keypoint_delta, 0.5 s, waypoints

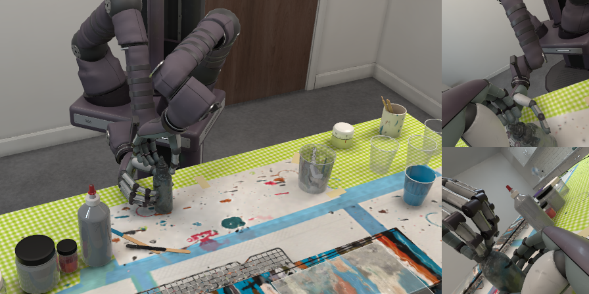R -98 915 1177, 83 13 -55, -55 -4 -84, 39, tips 16 14 140, 20 68 141, 4 67 141, -12 66 136, -27 63 121. L -92 839 1176, 0 100 0, 73 0 -68, 44, tips 15 -12 140, 21 -72 141, 4 -71 141, -12 -72 136, -28 -75 121. Camera 977, 3 55 83, 100 -5 0

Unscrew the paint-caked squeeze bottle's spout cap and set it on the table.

R499504501493501488509503513t502544486i499471488m501484493r500496500l500500500 L499507500491500504509500496t500495499i500503500m500502500r500500500l500500500
